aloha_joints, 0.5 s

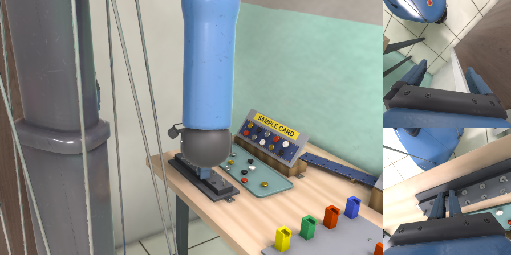R joints -21 -24 116 0 -92 68, 272 -140 43, 0 0 -100, 72 69 0, 14. L joints 24 -5 116 0 -112 -26, 371 341 136, 0 0 -100, 5 100 0, 94. Torso joints 736. Base. Camera -652 -490 617, 84 36 -40, 40 -92 2
[0.411, -0.079, 2.031, 0.006, -1.952, -0.457, 1.00, -0.375, -0.414, 2.017, -0.002, -1.602, 1.182, 0.14, 0.736, 0.000, 0.000, 0.000]

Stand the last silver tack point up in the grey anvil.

[0.410, -0.078, 2.030, 0.005, -1.952, -0.456, 1.00, -0.286, -0.225, 1.980, 0.002, -1.756, 1.069, 0.20, 0.736, 0.000, 0.000, 0.000]
